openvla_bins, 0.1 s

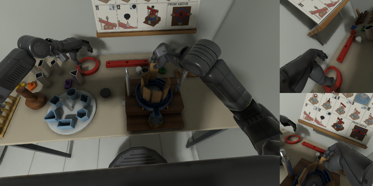R 62 -116 539, -37 36 86, -8 -93 36, 4, tips 14 38 124, 23 58 125, 6 57 125, -10 43 56, -22 42 51. L -273 -180 660, 13 31 94, -50 84 -21, 70, tips 15 -4 124, 23 -89 125, 6 -89 125, -10 -41 65, -22 -39 59. Base. Head -4 57. Camera 625, 0 -51 -86

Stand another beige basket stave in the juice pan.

128 128 128 128 128 127 0 128 128 128 128 128 128 128 128 128 128 128 128 128 128 128 128 128 128 128 128 128 185 128 128 128 128 128 128 128 128 128 128 128 128 128 128 128 128 128 128 128 128
